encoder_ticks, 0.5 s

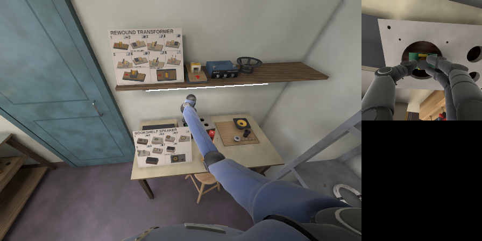R joints 37 0 -16 65 43 -103 53, 932 -165 902, 0 1 -100, 13 -99 -1, 19, tips 0 -21 177, 15 20 178, -15 21 178. Torso joints 934. Base. Head -5 45. Camera 140 -12 1751, 70 -7 -71, -10 -100 0
2465,2044,1869,2784,2542,872,2648,19,0,-21,177,15,20,178,-15,21,178,934,0,0,2048,1986,2563

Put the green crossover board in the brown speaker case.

2457,2025,1899,2750,2535,923,2636,5,0,-19,176,15,19,177,-15,19,177,934,0,0,2048,1986,2563
